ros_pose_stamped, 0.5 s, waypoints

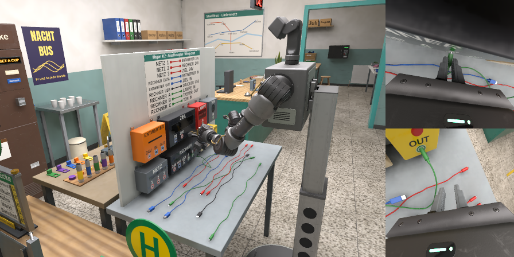R 501 -396 951, 31 -47 -82, -28 -88 39, 23. L 601 -45 919, 42 -13 -90, -1 -99 14, 10. Base. Camera -155 1329 1622, 47 -83 -32, -87 -48 -3
right_pose: {position: {x: 0.5006, y: -0.3964, z: 0.9507}, orientation: {x: 0.949, y: -0.102, z: 0.190, w: 0.228}}
right_gripper: {position: 0.0231}
left_pose: {position: {x: 0.6014, y: -0.0446, z: 0.9194}, orientation: {x: 0.974, y: 0.012, z: 0.215, w: 0.072}}
left_gripper: {position: 0.0104}
base: {forward: 0.0000, left: 0.0000, turn_left: 0.000}

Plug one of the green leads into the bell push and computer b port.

right_pose: {position: {x: 0.5022, y: -0.3966, z: 0.9498}, orientation: {x: 0.950, y: -0.102, z: 0.189, w: 0.228}}
left_pose: {position: {x: 0.6171, y: -0.0445, z: 0.9210}, orientation: {x: 0.972, y: 0.014, z: 0.222, w: 0.074}}
left_gripper: {position: 0.0003}
base: {forward: -0.0001, left: 0.0000, turn_left: 0.000}
